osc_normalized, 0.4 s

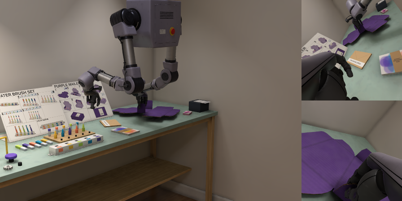R 438 -389 73, 4 -6 -100, 52 -85 7, 0, tips 15 39 124, 21 51 126, 5 50 125, -11 49 121, -28 48 108. L 320 167 173, 4 -7 -100, -50 86 -9, 26, tips 15 -19 108, 23 -75 110, 5 -44 75, -11 -40 66, -27 -38 60. Base. Camera -1438 1822 693, 61 -77 -19, -78 -63 0

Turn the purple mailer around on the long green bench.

[0.152, 0.161, -0.072, 0.007, 0.001, -0.325, 1.00, 0.000, 0.000, 0.000, 0.000, 0.000, 0.000, 0.000, 0.000, 0.000, 0.000, 0.000, 0.000, 0.000, 0.000, 0.000, 0.000, 0.000, 0.000, 0.000, 0.000, 0.000, 0.47, 0.000, 0.000, 0.000, 0.000, 0.000, 0.000, 0.000, 0.000, 0.000, 0.000, 0.000, 0.000, 0.000, 0.000, 0.000, 0.000, 0.000, 0.000]
